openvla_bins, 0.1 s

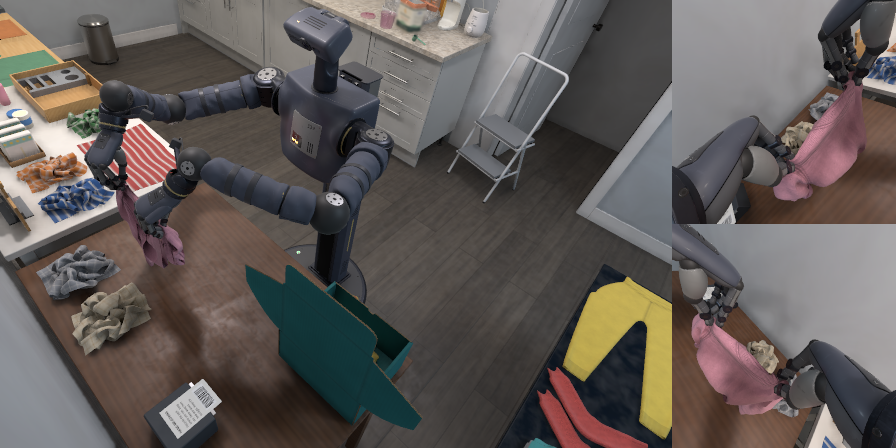R -562 -103 1044, 2 74 67, -38 63 -68, 0, tips 15 39 124, 22 51 126, 8 52 126, -13 47 121, -28 49 109. L -440 1 988, -18 60 78, 88 -26 40, 0, tips 15 -36 125, 22 -49 125, 3 -47 126, -13 -47 121, -28 -49 109. Base. Camera 1057, 11 -70 -71

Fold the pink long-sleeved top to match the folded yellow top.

126 127 122 128 128 128 0 128 128 128 128 128 128 128 128 128 128 128 128 128 128 128 126 126 122 129 129 126 0 128 128 128 128 128 128 128 128 128 128 128 128 128 128 128 128 128 128
